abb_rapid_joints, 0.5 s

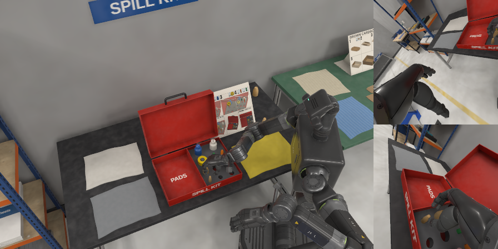R joints 46 11 -62 109 3 -99 73, 470 15 112, 18 8 -98, 97 -16 16, 28, tips 15 25 124, 24 68 125, 7 68 126, -10 40 66, -22 39 60. L joints 69 117 -41 135 102 -70 27, 268 397 337, 0 0 -100, -100 0 0, 96, tips 15 12 123, 21 -106 124, 4 -106 125, -13 -107 122, -28 -104 102. Torso joints 330. Base. Camera 341 983 1484, 17 -68 -71, -98 -19 -5
T_ROB_R: MoveAbsJ [46.1,11.3,-61.7,108.5,3.2,-99.1,72.9], vmax, fine, tool0;
T_ROB_R: g_MoveTo 27.7;
T_ROB_R: Set_thumb [15.4,25.4,124.2];
T_ROB_R: Set_index [23.9,68.0,124.9];
T_ROB_R: Set_middle [6.7,68.2,125.6];
T_ROB_R: Set_ring [-9.7,39.8,65.9];
T_ROB_R: Set_little [-21.6,39.0,59.5];
T_ROB_L: MoveAbsJ [69.3,117.0,-40.8,135.2,102.3,-69.6,26.9], vmax, fine, tool0;
T_ROB_L: g_MoveTo 96.0;
T_ROB_L: Set_thumb [15.0,12.0,123.1];
T_ROB_L: Set_index [21.1,-105.7,124.2];
T_ROB_L: Set_middle [4.0,-106.2,125.3];
T_ROB_L: Set_ring [-12.6,-106.9,121.5];
T_ROB_L: Set_little [-28.1,-104.4,102.2];
Set_torso [330.0];
Set_base [0.0,0.0,0.0];

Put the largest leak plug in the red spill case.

T_ROB_R: MoveAbsJ [47.3,11.9,-60.1,111.0,4.8,-101.6,71.9], vmax, fine, tool0;
T_ROB_R: g_MoveTo 47.7;
T_ROB_R: Set_thumb [15.4,12.6,124.2];
T_ROB_R: Set_index [23.9,80.8,124.9];
T_ROB_R: Set_middle [6.7,81.0,125.0];
T_ROB_R: Set_ring [-9.7,39.9,66.0];
T_ROB_R: Set_little [-21.5,39.1,59.9];
